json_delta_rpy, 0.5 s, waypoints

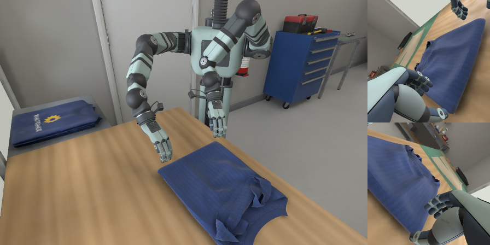R 690 -95 76, 7 11 -99, 60 79 13, 45, tips 13 10 105, 17 68 105, 3 68 105, -10 69 103. L 524 55 83, 13 6 -99, -91 -40 -14, 46, tips 13 -10 105, 18 -68 106, 3 -69 105, -10 -69 102. Base. Camera 1179 97 517, -83 -21 -52, -24 97 0

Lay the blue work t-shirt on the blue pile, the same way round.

{"right": {"position": {"x": 6.2, "y": -3.9, "z": -11.4}, "rotation": {"roll": 0.8, "pitch": -0.4, "yaw": -0.5}, "thumb": {"thumb_x": 0.1, "thumb_y": -0.3, "thumb_z": 0.0}, "index": {"index_x": 0.0, "index_y": -0.3, "index_z": 0.0}, "middle": {"middle_x": 0.0, "middle_y": -0.4, "middle_z": 0.0}, "ring": {"ring_x": 0.0, "ring_y": 0.2, "ring_z": 0.0}}, "left": {"position": {"x": 8.3, "y": -5.4, "z": -13.7}, "rotation": {"roll": 0.4, "pitch": -1.3, "yaw": 7.6}, "grip": 0.57, "thumb": {"thumb_x": 0.1, "thumb_y": 0.3, "thumb_z": 0.0}, "index": {"index_x": 0.0, "index_y": -0.2, "index_z": 0.0}, "middle": {"middle_x": 0.0, "middle_y": 0.1, "middle_z": 0.3}, "ring": {"ring_x": 0.0, "ring_y": 0.3, "ring_z": 0.0}}, "base": {"forward": 0.1, "left": 0.1, "turn_left": 0.0}}
